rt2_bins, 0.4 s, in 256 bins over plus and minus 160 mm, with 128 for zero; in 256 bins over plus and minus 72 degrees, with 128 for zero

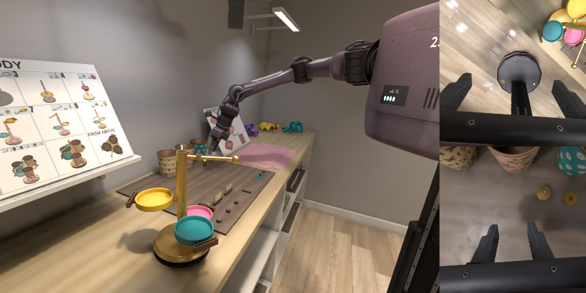R 463 -599 119, 33 -14 -93, -44 -90 -3, 38. L 498 117 521, 0 0 -100, 0 -100 0, 110. Base. Camera 557 398 443, -12 -95 -29, -99 12 4

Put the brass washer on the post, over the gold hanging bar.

0 121 60 98 129 134 117 166 128 128 128 128 128 128 0 128 128 128
